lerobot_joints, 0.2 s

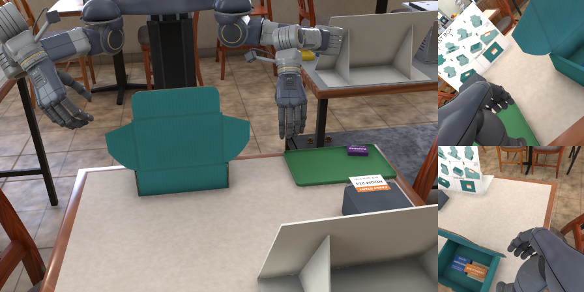R joints 41 95 -57 59 100 -95 38, 573 -194 1010, -36 57 -74, 91 6 -41, 54, tips 15 12 124, 21 81 125, 4 81 125, -12 82 122, -27 84 109. L joints 73 84 -75 109 72 -72 28, 488 286 871, 0 -1 -100, -99 13 -1, 60, tips 15 -9 125, 21 -84 126, 4 -84 125, -13 -85 121, -28 -87 110. Torso joints 413. Base. Camera 1527 30 1428, -86 7 -50, 10 99 -4
{"right_j1.pos": 40.7, "right_j2.pos": 94.8, "right_j3.pos": -57.4, "right_j4.pos": 58.6, "right_j5.pos": 99.8, "right_j6.pos": -95.0, "right_j7.pos": 38.3, "right_grip.pos": 56, "right_thumb_x.pos": 15.1, "right_thumb_y.pos": 12.1, "right_thumb_z.pos": 124.1, "right_index_x.pos": 21.3, "right_index_y.pos": 81.0, "right_index_z.pos": 125.1, "right_middle_x.pos": 3.6, "right_middle_y.pos": 81.1, "right_middle_z.pos": 124.8, "right_ring_x.pos": -12.2, "right_ring_y.pos": 82.0, "right_ring_z.pos": 121.8, "right_little_x.pos": -27.4, "right_little_y.pos": 83.6, "right_little_z.pos": 108.9, "left_j1.pos": 72.8, "left_j2.pos": 83.9, "left_j3.pos": -75.4, "left_j4.pos": 109.0, "left_j5.pos": 71.9, "left_j6.pos": -72.2, "left_j7.pos": 28.0, "left_grip.pos": 62, "left_thumb_x.pos": 14.5, "left_thumb_y.pos": -9.4, "left_thumb_z.pos": 124.7, "left_index_x.pos": 21.2, "left_index_y.pos": -84.4, "left_index_z.pos": 125.6, "left_middle_x.pos": 3.7, "left_middle_y.pos": -84.0, "left_middle_z.pos": 125.2, "left_ring_x.pos": -12.8, "left_ring_y.pos": -84.7, "left_ring_z.pos": 121.4, "left_little_x.pos": -27.8, "left_little_y.pos": -87.1, "left_little_z.pos": 109.6, "t1.pos": 412.6, "forward.pos": 0.0, "left.pos": 0.0, "turn_left.pos": 0.0}

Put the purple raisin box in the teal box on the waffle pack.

{"right_j1.pos": 40.6, "right_j2.pos": 95.0, "right_j3.pos": -57.4, "right_j4.pos": 58.3, "right_j5.pos": 99.9, "right_j6.pos": -95.2, "right_j7.pos": 38.3, "right_grip.pos": 56, "right_thumb_x.pos": 14.4, "right_thumb_y.pos": 12.8, "right_thumb_z.pos": 124.0, "right_index_x.pos": 21.3, "right_index_y.pos": 80.7, "right_index_z.pos": 125.0, "right_middle_x.pos": 3.7, "right_middle_y.pos": 81.1, "right_middle_z.pos": 124.8, "right_ring_x.pos": -12.2, "right_ring_y.pos": 82.2, "right_ring_z.pos": 121.2, "right_little_x.pos": -27.0, "right_little_y.pos": 84.0, "right_little_z.pos": 109.1, "left_j1.pos": 79.0, "left_j2.pos": 82.4, "left_j3.pos": -74.4, "left_j4.pos": 104.0, "left_j5.pos": 77.6, "left_j6.pos": -70.9, "left_j7.pos": 14.0, "left_grip.pos": 62, "left_thumb_x.pos": 14.6, "left_thumb_y.pos": -9.5, "left_thumb_z.pos": 124.7, "left_index_x.pos": 21.2, "left_index_y.pos": -84.6, "left_index_z.pos": 125.6, "left_middle_x.pos": 3.8, "left_middle_y.pos": -84.0, "left_middle_z.pos": 125.1, "left_ring_x.pos": -12.7, "left_ring_y.pos": -84.4, "left_ring_z.pos": 121.2, "left_little_x.pos": -27.8, "left_little_y.pos": -87.0, "left_little_z.pos": 109.6, "t1.pos": 411.0, "forward.pos": 0.1, "left.pos": 0.1, "turn_left.pos": 0.0}
